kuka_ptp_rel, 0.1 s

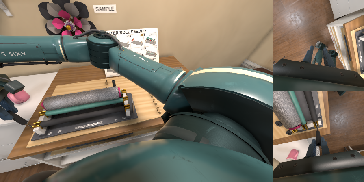R joints 96 -3 -83 65 -90 86 10, 508 114 1014, 11 19 -98, -85 52 0, 17. L joints 106 79 -82 124 -74 107 68, 331 331 1051, 0 0 -100, 34 -94 0, 32. Torso joints 365. Base. Head -45 45. Camera 87 -57 1295, 50 -50 -71, -71 -71 0

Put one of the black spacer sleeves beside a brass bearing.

R: PTP_REL {A1 -1.09, A2 0.17, A3 -0.77, A4 0.49, A5 -0.71, A6 -1.09, A7 0.23}
R: GRIP(0.0)
